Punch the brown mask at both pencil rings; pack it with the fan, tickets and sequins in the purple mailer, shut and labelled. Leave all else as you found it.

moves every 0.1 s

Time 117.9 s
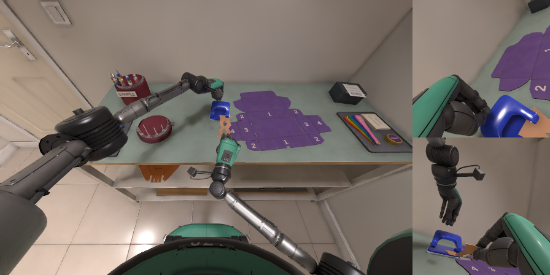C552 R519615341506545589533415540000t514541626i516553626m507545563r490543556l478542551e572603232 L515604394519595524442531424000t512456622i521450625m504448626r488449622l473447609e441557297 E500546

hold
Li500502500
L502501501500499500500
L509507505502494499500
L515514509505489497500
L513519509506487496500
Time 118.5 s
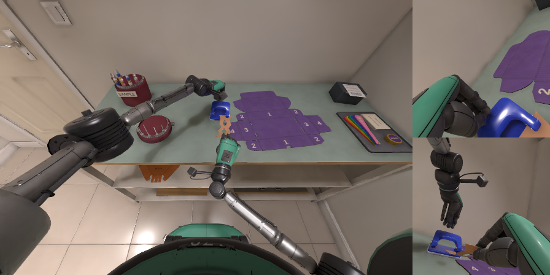C552 R519615341506545589533415540000t514541626i516553626m507545563r490543556l478542551e572603232 L518607397519594529449534421000t512457621i522451625m504448626r488449622l473447609e446559297 E500546

L507519508506487497500
L502519506504492498500
L500518504502497499500
L500518503
L500517503t501494499i499504498m500503498
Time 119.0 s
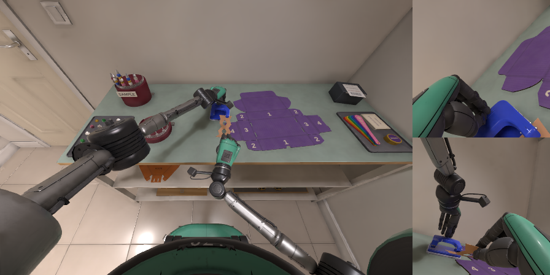C552 R519615341506544589533415540000t514541626i516553626m507545563r490543556l478542551e572603232 L520615400518591537460541418000t512455621i522450625m504448626r488449622l473447609e454563295 E500546

L499517502t503489497i499508497m501505497e514497500
L499518502t503488496i499509496m501506497e513497500
L499514503t503493498m501509497r500504500l500504500
Lt502500501i498506498m500508498
Li498504499
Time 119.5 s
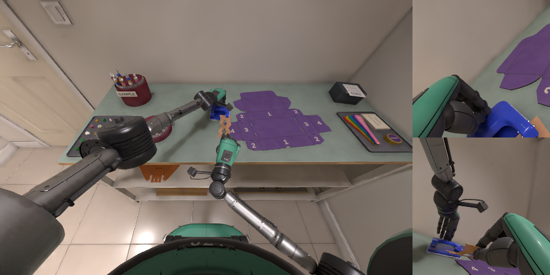C552 R519615342506544589533415540000t514541626i516553626m507545563r490543556l478542551e572603232 L520618401519591537460542418000t512451621i523452625m503447627r488452622l472450610e459561295 E500546

L498509499t503500501
hold
Lt504499501m502507497
L498507499
L498496500
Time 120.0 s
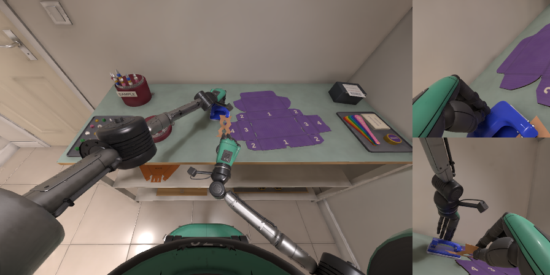C552 R519615342506544589533415540000t514541626i516553626m507545563r490543556l478542551e572604232 L520618401519591537460542418000t512451622i522451625m503447628r488453622l473451609e458562295 E500546

L498483500e481494505
L498471500t503504502i499500500m500503498r500496500l500496500e478490507
L496469497t503504502e477490506
L484475487498498501500t503502501
L472481476497496501500t504500500i500502499m501503498
